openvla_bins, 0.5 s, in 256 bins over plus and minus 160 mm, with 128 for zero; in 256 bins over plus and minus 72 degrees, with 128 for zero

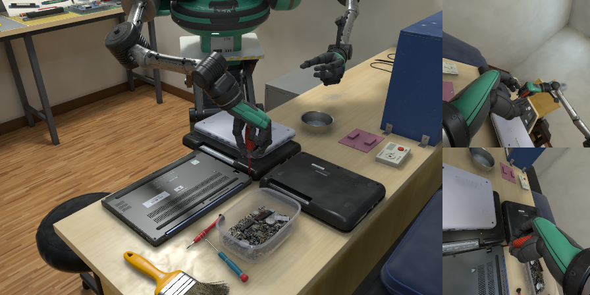R 68 7 939, -4 90 43, 99 -2 14, 9, tips 16 33 124, 24 58 125, 6 56 124, -10 43 56, -22 42 51. L 247 -216 1085, -89 27 -38, -46 -42 78, 42, tips 15 -18 124, 23 -75 126, 6 -75 125, -10 -40 66, -21 -39 60. Base. Camera 584, -2 -86 -51

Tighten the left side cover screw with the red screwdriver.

127 128 129 128 133 132 2 128 128 128 128 128 128 128 128 128 128 128 128 128 128 128 128 128 128 128 128 128 112 128 128 128 128 128 128 128 128 128 128 128 128 128 128 128 128 128 128
